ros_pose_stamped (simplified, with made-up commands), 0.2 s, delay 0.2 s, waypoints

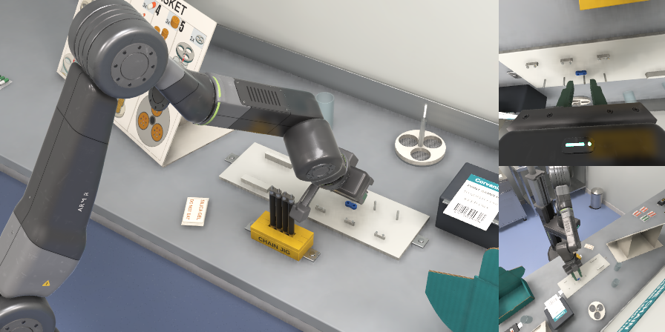R 472 -461 45, 51 -24 -82, 42 91 0, 31. Camera -609 -530 1062, 73 17 -66, 20 -98 -3
pose: {position: {x: 0.4716, y: -0.4611, z: 0.0451}, orientation: {x: 0.208, y: 0.932, z: -0.065, w: 0.290}}
gripper: {position: 0.0310}

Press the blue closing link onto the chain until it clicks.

pose: {position: {x: 0.4760, y: -0.4627, z: 0.0237}, orientation: {x: 0.208, y: 0.932, z: -0.065, w: 0.289}}
